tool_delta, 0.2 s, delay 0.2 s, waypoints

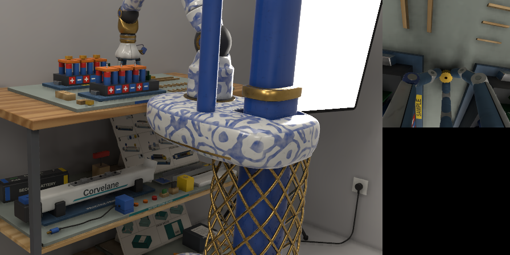R -223 297 1810, 0 100 0, 43 0 -90, 21, tips 0 -19 146, 16 9 146, -16 9 146. Base. Camera 1186, 1 24 97, 100 -5 0

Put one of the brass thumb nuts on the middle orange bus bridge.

R496509460500500501485t500506498i492495497m507496496 B500500500
